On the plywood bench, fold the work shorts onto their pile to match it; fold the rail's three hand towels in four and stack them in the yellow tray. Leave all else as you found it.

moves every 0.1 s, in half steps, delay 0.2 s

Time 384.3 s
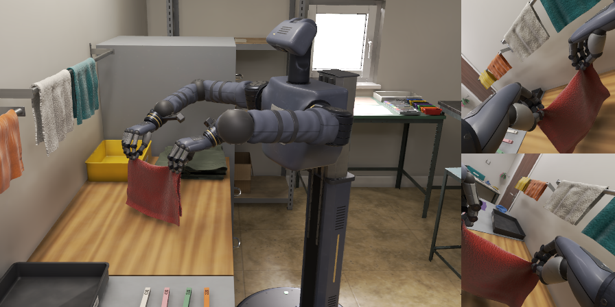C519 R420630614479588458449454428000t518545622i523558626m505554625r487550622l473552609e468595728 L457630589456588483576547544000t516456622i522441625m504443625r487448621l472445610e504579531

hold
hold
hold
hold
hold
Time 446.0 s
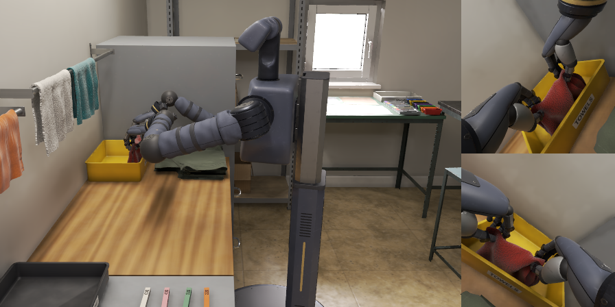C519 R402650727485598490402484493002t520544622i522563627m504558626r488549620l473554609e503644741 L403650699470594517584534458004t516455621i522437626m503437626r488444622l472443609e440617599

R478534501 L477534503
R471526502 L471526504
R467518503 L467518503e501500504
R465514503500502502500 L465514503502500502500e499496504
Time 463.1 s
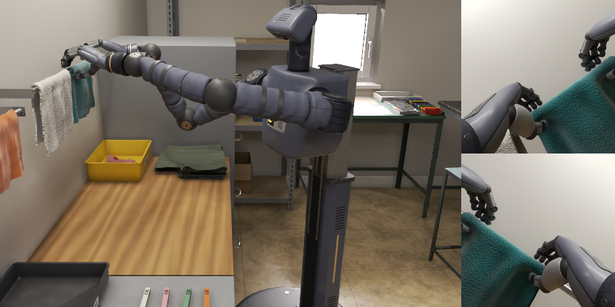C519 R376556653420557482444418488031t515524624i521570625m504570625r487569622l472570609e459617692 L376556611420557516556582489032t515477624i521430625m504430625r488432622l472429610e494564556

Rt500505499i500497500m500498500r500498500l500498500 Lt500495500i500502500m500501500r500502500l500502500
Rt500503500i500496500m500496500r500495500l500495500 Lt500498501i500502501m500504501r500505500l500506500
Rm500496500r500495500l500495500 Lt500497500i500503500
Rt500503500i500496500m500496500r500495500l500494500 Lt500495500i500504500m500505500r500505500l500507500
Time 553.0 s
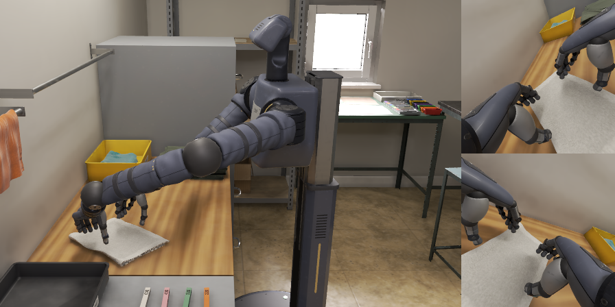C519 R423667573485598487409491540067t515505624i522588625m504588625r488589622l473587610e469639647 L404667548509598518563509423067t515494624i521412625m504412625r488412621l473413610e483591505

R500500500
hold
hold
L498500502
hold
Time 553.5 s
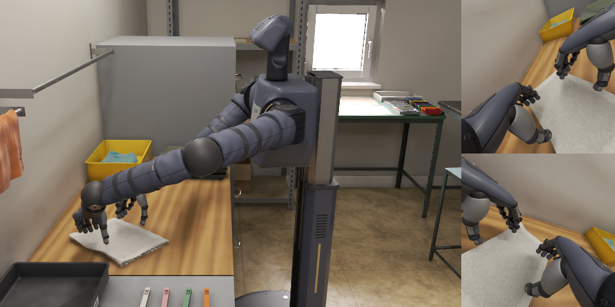C519 R423667573485598487409492540067t515505624i522588625m504588625r488589622l473587610e469639647 L404667549508598517563508423067t515495624i521412625m504412625r488412621l473413610e483590505

L500500502
hold
hold
R500510502 L502510500
R502522502500502500500e497500506 L504520501
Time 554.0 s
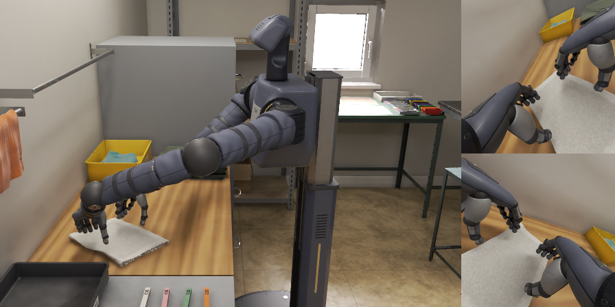C519 R423667573485598487409492540067t515505624i522588625m504588625r488589622l473587610e469639647 L404667549508598517563508423067t515495624i521412625m504412625r488412621l473413610e483591505

R502528502e493498507 L504526503
R500526502e493498507 L502526502
R500526502e497498508 L502528500
R502524502e497498506 L502524500
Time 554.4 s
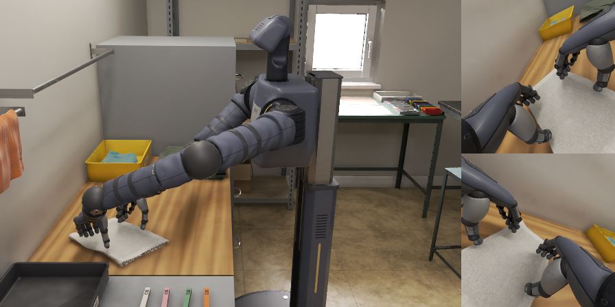C519 R423672573485598488409491541067t515505624i522588625m504588625r488589622l473587610e468639648 L404672549508598517563508423067t515495624i521412625m504412625r488412621l473413610e483594505

R502516500e497498504 L502516500
hold
hold
hold
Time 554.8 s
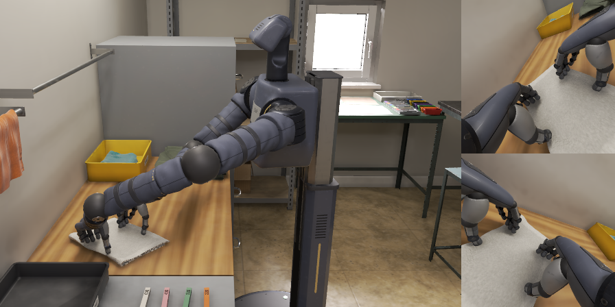C519 R423675573485598487409492541067t515505624i522588625m504588625r488589622l473587610e467638649 L405675549508598517563508423068t515495624i521412625m504412625r488412621l473413610e482596506

hold
hold
R500500502
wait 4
R498502500 L500504502t501500500
R498504500
L500504502
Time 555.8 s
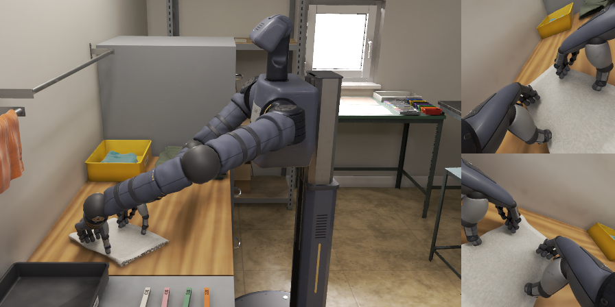C519 R423676574485598487409492541067t515505624i522588625m504588625r488589622l473587610e467638649 L405676549508598517563508423068t515495624i521412625m504412625r488412621l473413610e482596506

R500504500 L502506500
L502506500
R500504500t500504500i499497500m500499500r500493500l500497499 Lt500495500i500503500m500501500r500507500l499503499
R498504498t500511500i499494500m500497499 L500506502t501489500i500507500m500503500
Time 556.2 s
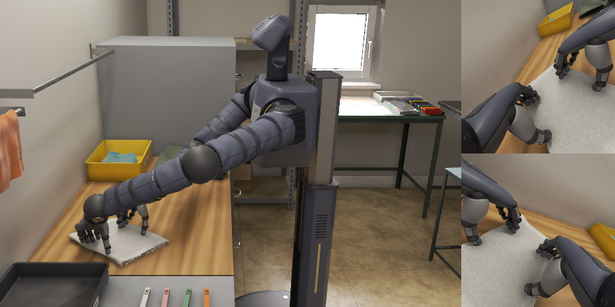C519 R423676574485598487409492541068t515505624i522588625m504588625r488589622l473587610e468638649 L405676549508598517563508422068t515495624i521412625m504412625r488412621l473413610e482596506

R498506500t501518499i499491500m500495499 Lt501482499i500510500m500505499
Rt501518499i500491500m500494500r500496500l499498500 Lt501482499i500509500m500506500r500504500l500502500
R498506502t500511499i500493500m500494500r500494500l499495500 L500506500t500490499i500506500m500506500r500505500l500505500
Rt500504500i500495500m500494500r500492500l500493500 Li500505500m500506500r500507500l500508500
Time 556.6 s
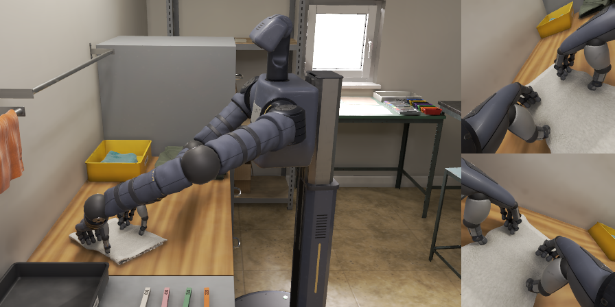C519 R423677573485598487409492540047t516519624i520579625m504583625r488582622l473583609e468639649 L405677549508598517563508422046t516481624i521422625m504417625r488419621l472417609e482596506

R500506500t499500500m500494500r500492500l500493500 L500504500t499500500m500505500r500507500l500507500
Rt499499500i500498500r500494500l500494500 L500506500t499501501m500504500r500506500l500505500
Rm500497500r500495500l500495500 Lt499502501m500503500r500505500l500504500
R498506500i500499500m500498500r500496500 L500506500i500501500r500504500l500503500
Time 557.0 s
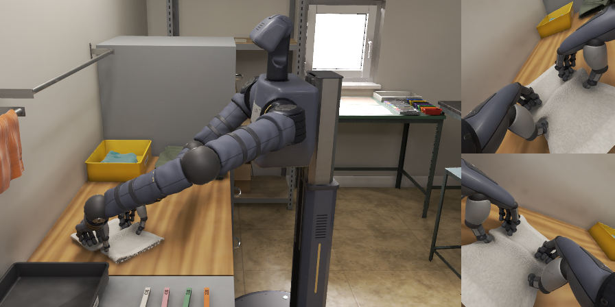C519 R423677573485598487409492540038t516523624i521574625m504577625r488574622l473576609e468639649 L405677549508598517563508423038t516478623i521427625m504422625r488426621l472425609e482596506

R498508500t499498501m500498500l500498500 L500508500m500502500
Lm500502500r500502500l500502500
Rt500497501m500500501r500499500l500501500 Lt500502500i500499500m500501500r500500501l501500500
Rt500494500i500504500m500503500r500505500l500506501 Lt500505500i500495500m500497500r500495500l500494501
Rt500490500i501508500m500507500r500510500l500510500 Lt500509500i500491500m500494500r500489500l500489500
Rt499489500i500509500m500508500r500512500l501509500 Lt500510500i500491500m500493500r500488500l500491500
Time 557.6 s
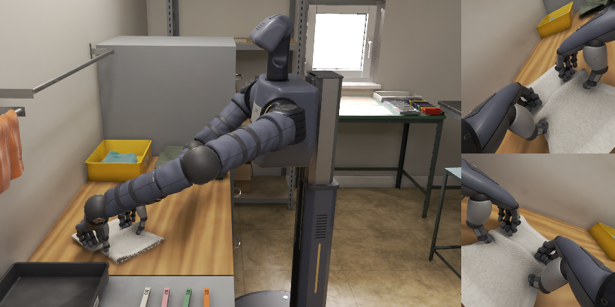C519 R423677573485598487409491540037t516522624i521574625m504575625r488571622l473574610e468639648 L405677550508598517563508423039t515479624i521426625m504424625r488429622l473427610e482597507

Rt499489501i500506500m500507500r500510500l500508499 Lt499511500m500494500r500489500l500492499
Rt499489501r500507499 Lt499510501r500493500
Rt499489501r500505499 Lt499510501r500497500
Lt499509501r500501500
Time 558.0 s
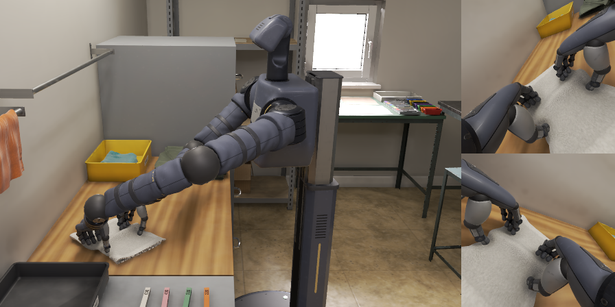C519 R422677573485598487409492541053t516515624i521583625m504584625r488584622l473584609e468639648 L405677550508598517563508423054t516485624i521417625m504417625r488416622l472415609e482597507

Rt499502500i500499500r500494500l500495500 Lt499498500i500502500r500507500l500505500
Rt499511499i500495500m500498500r500492501 Lt500489499i500505500m500502500r500507500
R500508500t500518498i500492500m500496500 Lt500482498i500508500m500504500
Rt500519497i500492499 L500510498t500481498i500508500m500505500
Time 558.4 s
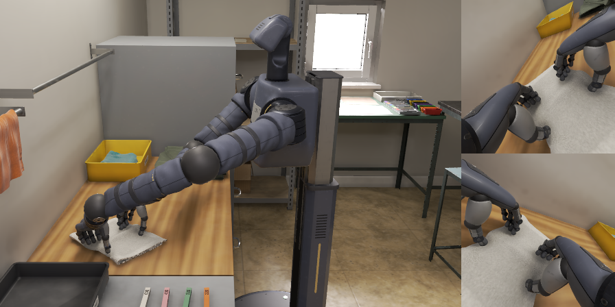C519 R423677573485598487409492541056t516513624i521582625m504584625r488583621l473582609e468638648 L405677550508598517563508423056t516488624i521418625m504416625r488419622l472418609e482596507

Rt500516497i500492499m500494499r500496500l500497500 Lt500485497i500508499m500506499r500503500l500503500
R497506504t500508498i500494499m500494499r500494500l500495500 L498508502t500492498i500506499m500506499r500506500l500506500
Rt500507499i500494500m500493500r500494500l500494500 Lt500494499i500506499m500507500r500507500l500507500
R500506500t500503500r500494500l500495500 Lt500498500i500503500m500505500
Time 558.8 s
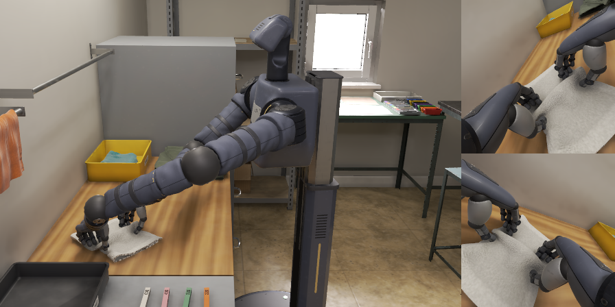C519 R423677573485598487409492540027t516533621i521572624m504578624r488576622l473578609e468639648 L405677550508598517563509423027t516468621i521429624m504422624r488424622l472423609e482597507

Rt499500501i500498500r500495500l500496500 L503508496t499501501i500501500r500504500l500503500
Rt499497501m500497500r500495500l500496500 Lt499504502r500504500l500503500
R500508500t499496501r500495500l500496500 Lt499505502i500499501
Rt499495501m500499500 L502510498t499505502m500501501r500504500l500502500
Ri500501500l500499500 Lt499505502i500499501m500501501r500503500
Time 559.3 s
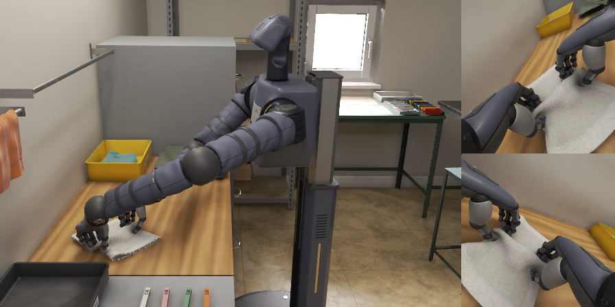C519 R422677573485598487409491541023t516533622i521569624m504573625r488570622l473570609e468639648 L405677550508598518563509423024t516467622i521431625m504426624r488430622l472429609e482597507

Rt499494502i500501501m500499501r500500499l500502500 Lt499507501i500499500m500502500r500501500l500499500
Rt499493502i500499501m500496501 Lt499507501i500501500m500504500l500499500
Lm500505500
R502506500t500502500i500498500m500499500r499496500l500497500
Rt500509498i500495499m500498499 Lt499498501i500502500m500501500r500503500l500503500
R500508498r500496500 Lt500492499i500505499m500502499
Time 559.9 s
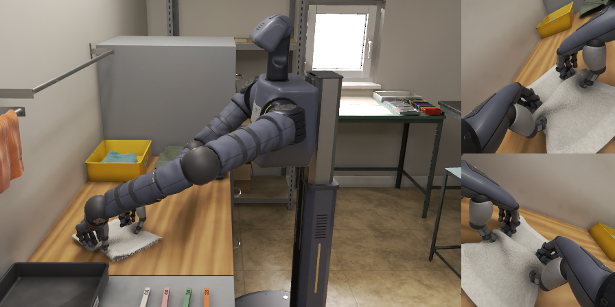C519 R422677573485598487409491540025t516530623i521568625m504571626r488569621l473571609e468639648 L405677550508598518563509423026t516471623i521432625m504429625r488431622l472429609e482597507

Rt500504499i500497499l500498500 L503510494t500487496i499508498m500504498r500504500l500503500
Rt500506499i500496499m500497500r500497500 Lt500487496i499508498m500505499r500504499l500503500
Rt501510497i500494498m500496499
Rl500499500 L501510496m500503500
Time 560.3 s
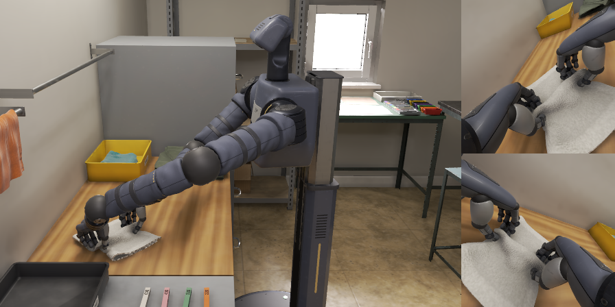C519 R423677573485598487409491540017t516535622i521565625m504570625r488566621l473567609e468639648 L405677550508598518563509423013t516462621i521437624m504430624r488433622l472432609e482597507

Rt501509497i500494499m500496499r500497500l500498500 Li500505499m500503499r500503500l500501500
R500508500 Lt500494498m500504499r500504500l500501500
hold
Rt500508497i499494498m500497499l500499500 Li500505499l500501500
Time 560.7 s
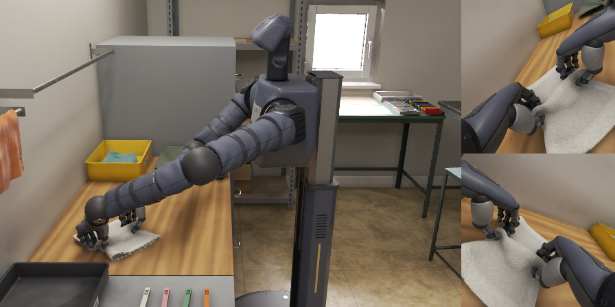C519 R422677573485598488409491540011t516539622i521564625m504567624r487565622l473565609e468639648 L405677550508598518562509422012t516461621i521437624m504432624r487434622l472434609e482597507

Ri499493498r500497500 Lt500493498i500506499
Rl500499500 L501512496l500501500
Rm500497500 Lm500503500r500504500
Lt500492498l500501500
R500510500 L503510494i500506498r500504499
Rt501509497 Lm500503499r500504498l500501500
Lt500491497i500507498m500504499l500502500
L501512496r500503499
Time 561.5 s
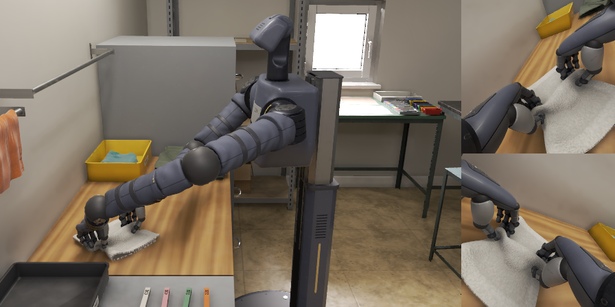C519 R422677573485598488409491540010t516539622i521563625m504566624r487563622l473564609e468639648 L405677550507598518562509422009t517460622i521437625m504434624r487436622l472437609e482597506

R502508500l500499500 Lr500502500
Li499508498
hold
Rm500497499
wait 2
R500494500e490490503 L501496494500500498500
R502476500500500500500e477476505 L501478494502500500500
R500456500502500502500i500493498e465458503 L499458496504498503500r500503499
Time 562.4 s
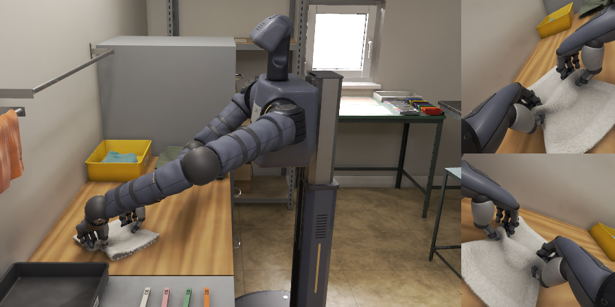C519 R422677573485598488409491540010t516540622i521564625m504565624r487564622l473563609e467638648 L405677550508598518562509422009t516460622i521438625m504436624r487437622l472438609e482597506

R501440504503500506500e459446502 L500440500507496505500l500501500
R500434512504498513500r500499500e456440510 L501434506512492512500
R497438522508496517500e457438516 L500438512520488519500
R490444531509496519500e458436524 L499444522523486521500
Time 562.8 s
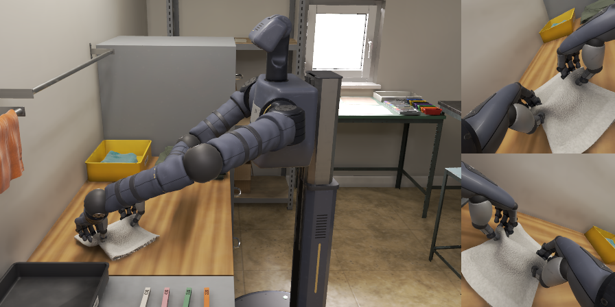C519 R422667574481598489409487540009t516540622i521564625m504565624r487562622l473563609e459628650 L405668550505597522564514424008t516460622i521438625m504436624r487439621l472439609e487592502

R486448538509496521500e463444531 L498448530523486521500i500509497m500503499
R483454546509494521500e472460541 L497454536523486521500t501492497
R485458550507494519500e479474546 L496458540521486521500
R483464552506492517500e480478554 L496464542518484519500
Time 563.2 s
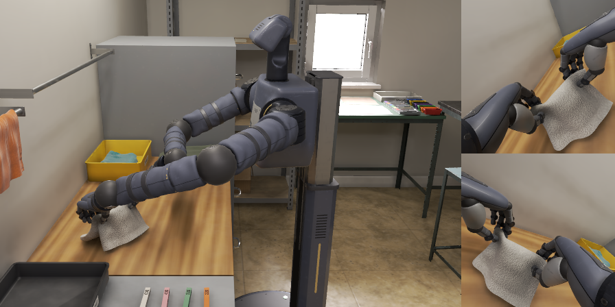C519 R420655581467594494411471536009t517540622i521564625m504565624r487561622l473563609e451616656 L404656556487592537567536435008t516459622i521437625m504436624r487439621l472439609e495594495

R480468554504488515500e481478562 L496468546512484516500
R478472557504488513500e484478570 L495472548510484514500
R477474561505488511500e487474575 L495474552508484513500
R477476563505488511500 L496478556508484513500
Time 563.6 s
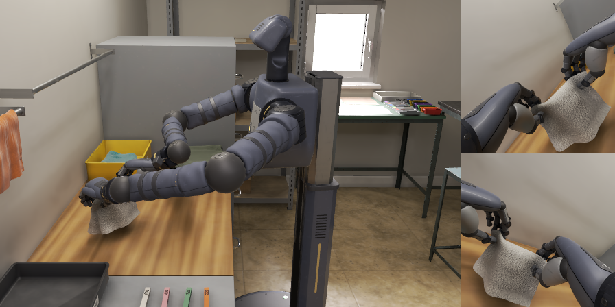C519 R415648592456590495413459528009t517541622i521564625m504565624r487561622l473563609e448611669 L402648565471585544568551447007t516459621i521437625m504436624r487439621l472439609e497596494

R475478565505486511500 L494478558508484513500
R475480565503486508500 L494480558507484511500m500503499
R475480563501486504500 L494480558503484506500
R473480563500484498500 L494480558498484502500
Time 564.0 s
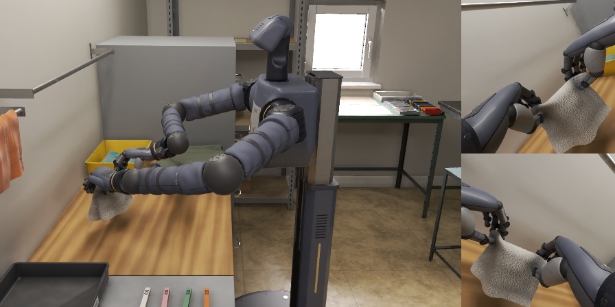C519 R410642605450586493415451518009t517541622i521564625m504565624r487561622l473563609e447607687 L401643577458579545568560459007t516459621i522437625m504436625r487439621l472439609e495598496

R473480565501484494500 L492480559494486497500
R473480565501482492500 L492482559495486495500
R473484565501482492500 L494484560495486495500
R471484563501482492500 L494484560494484497500
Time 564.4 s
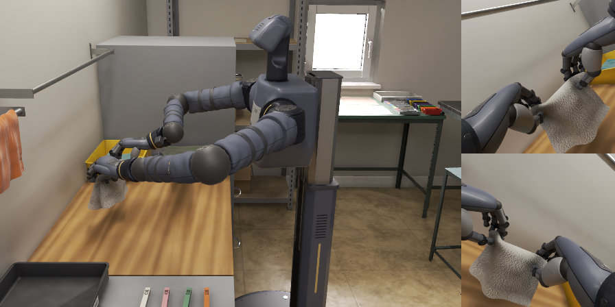C519 R404638619452587488412453507009t518541622i521564625m504565624r487561622l473563609e451602706 L399638589453579539572560465007t515459621i522437625m504436625r487439621l472439609e485590503

R474484559501484492500 L494486558494486497500e452458556
R483490538 L497492536496492497500e471470536
L498494512
R500500498
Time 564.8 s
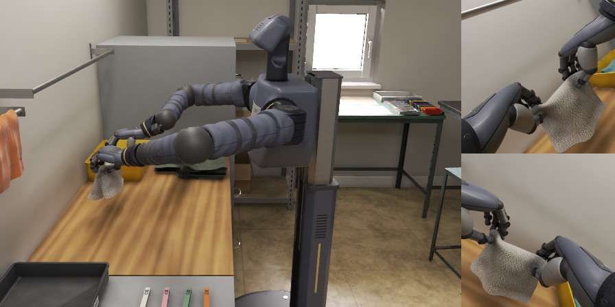C519 R399635631459590484409458496008t518541622i521563625m504565624r487561622l473563609e458597720 L397636602452582531577557471007t515459621i522438625m504436625r487439621l472439609e475582513

hold
L500500498
R499500504500500500500
hold
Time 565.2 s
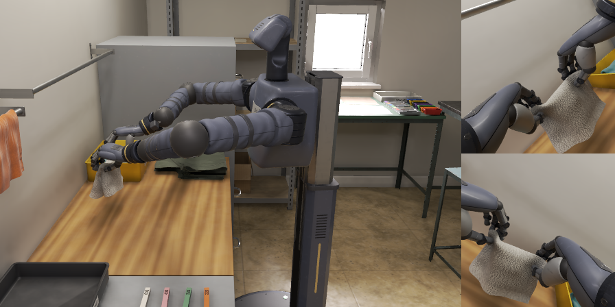C519 R398635631459590484409458496008t518541622i521563625m504565624r487561622l473563609e458597720 L397635601452582531577556471007t515459621i522438625m504436625r487439621l472439609e476582513

R500500500
hold
hold
hold
